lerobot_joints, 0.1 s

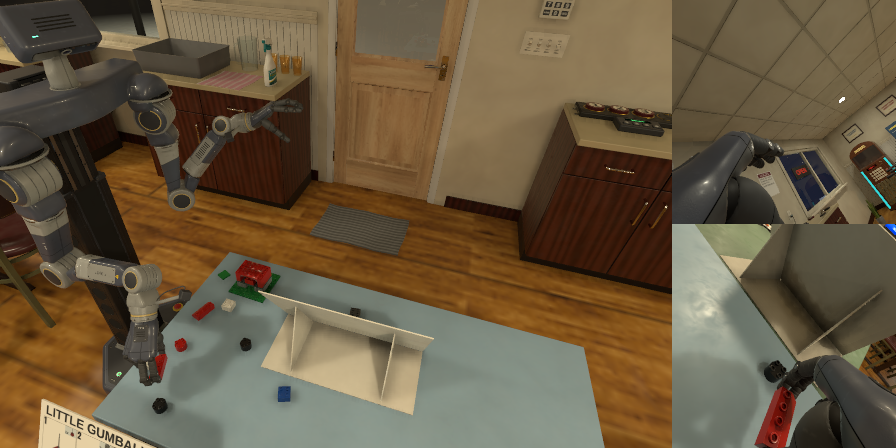R joints 1 -5 1 105 -33 -83 63, 390 -313 57, 0 0 -100, 42 -91 0, 58, tips 15 11 124, 24 83 125, 6 84 125, -10 41 57, -22 41 51. L joints 24 6 17 130 43 -39 -31, 467 390 448, 89 24 -37, -36 -9 -93, 96, tips 15 12 123, 21 -106 124, 4 -106 125, -13 -107 122, -28 -104 102. Torso joints 590. Base. Camera 982 -681 955, -25 75 -61, 94 33 3
{"right_j1.pos": 0.7, "right_j2.pos": -4.8, "right_j3.pos": 0.8, "right_j4.pos": 104.6, "right_j5.pos": -32.9, "right_j6.pos": -82.6, "right_j7.pos": 63.1, "right_grip.pos": 60, "right_thumb_x.pos": 14.9, "right_thumb_y.pos": 11.1, "right_thumb_z.pos": 124.5, "right_index_x.pos": 24.0, "right_index_y.pos": 83.5, "right_index_z.pos": 125.3, "right_middle_x.pos": 6.4, "right_middle_y.pos": 83.9, "right_middle_z.pos": 125.1, "right_ring_x.pos": -10.2, "right_ring_y.pos": 41.0, "right_ring_z.pos": 56.8, "right_little_x.pos": -21.6, "right_little_y.pos": 40.7, "right_little_z.pos": 51.3, "left_j1.pos": 24.0, "left_j2.pos": 6.4, "left_j3.pos": 17.3, "left_j4.pos": 130.3, "left_j5.pos": 43.4, "left_j6.pos": -39.2, "left_j7.pos": -31.2, "left_grip.pos": 100, "left_thumb_x.pos": 15.0, "left_thumb_y.pos": 12.0, "left_thumb_z.pos": 123.1, "left_index_x.pos": 21.1, "left_index_y.pos": -105.7, "left_index_z.pos": 124.2, "left_middle_x.pos": 4.0, "left_middle_y.pos": -106.2, "left_middle_z.pos": 125.3, "left_ring_x.pos": -12.5, "left_ring_y.pos": -106.9, "left_ring_z.pos": 121.6, "left_little_x.pos": -28.2, "left_little_y.pos": -104.4, "left_little_z.pos": 102.2, "t1.pos": 590.2, "forward.pos": 0.0, "left.pos": 0.0, "turn_left.pos": 0.0}

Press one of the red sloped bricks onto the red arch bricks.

{"right_j1.pos": -1.6, "right_j2.pos": -7.0, "right_j3.pos": -0.8, "right_j4.pos": 107.7, "right_j5.pos": -29.2, "right_j6.pos": -77.8, "right_j7.pos": 53.2, "right_grip.pos": 45, "right_thumb_x.pos": 17.0, "right_thumb_y.pos": 43.7, "right_thumb_z.pos": 118.2, "right_index_x.pos": 21.8, "right_index_y.pos": 65.5, "right_index_z.pos": 123.4, "right_middle_x.pos": 6.0, "right_middle_y.pos": 68.0, "right_middle_z.pos": 122.1, "right_ring_x.pos": -10.3, "right_ring_y.pos": 41.5, "right_ring_z.pos": 56.4, "right_little_x.pos": -21.3, "right_little_y.pos": 41.1, "right_little_z.pos": 50.9, "left_j1.pos": 24.0, "left_j2.pos": 6.5, "left_j3.pos": 17.3, "left_j4.pos": 130.3, "left_j5.pos": 43.4, "left_j6.pos": -39.2, "left_j7.pos": -31.2, "left_grip.pos": 100, "left_thumb_x.pos": 15.0, "left_thumb_y.pos": 12.0, "left_thumb_z.pos": 123.1, "left_index_x.pos": 21.1, "left_index_y.pos": -105.7, "left_index_z.pos": 124.2, "left_middle_x.pos": 4.0, "left_middle_y.pos": -106.2, "left_middle_z.pos": 125.3, "left_ring_x.pos": -12.6, "left_ring_y.pos": -106.9, "left_ring_z.pos": 121.5, "left_little_x.pos": -28.2, "left_little_y.pos": -104.4, "left_little_z.pos": 102.2, "t1.pos": 590.2, "forward.pos": 0.0, "left.pos": -0.1, "turn_left.pos": 0.0}
